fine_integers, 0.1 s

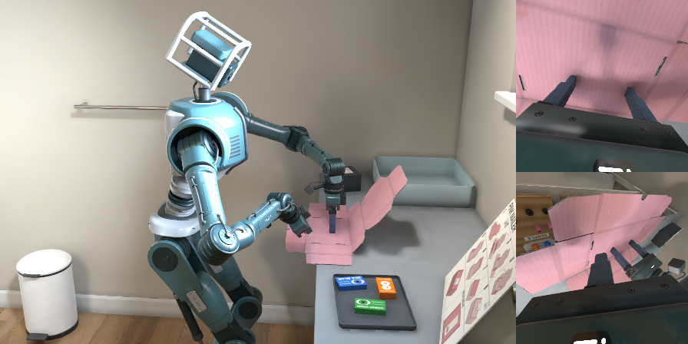R 364 -63 860, 41 62 -67, -45 77 45, 0. L 447 97 815, 2 0 -100, 1 100 0, 89. Base. Camera 389 -1756 1599, -10 95 -31, 99 11 0
36410,-6317,86020,-4172,24126,8017,0,44672,9712,81478,193,31240,-4,8900,0,0,0

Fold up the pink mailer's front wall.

33845,-3859,85475,-6036,23983,6692,0,44416,10018,79918,196,31316,92,8900,-19,-3,2
